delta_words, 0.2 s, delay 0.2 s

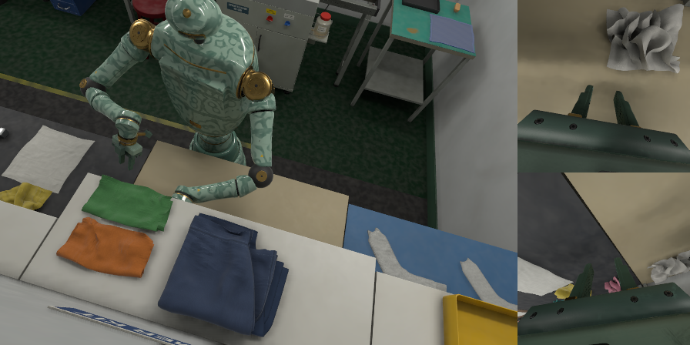R -434 1069 561, -24 91 -35, 82 0 -58, 39. L -224 1153 287, -25 84 -49, -89 0 46, 39. Base. Camera 1198, 9 89 46, 99 -10 0

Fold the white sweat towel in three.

R down 1 tipaway 0 L left 35 down 8 near 41 tipaway 1 ccw 2 tipright 1 B500500500
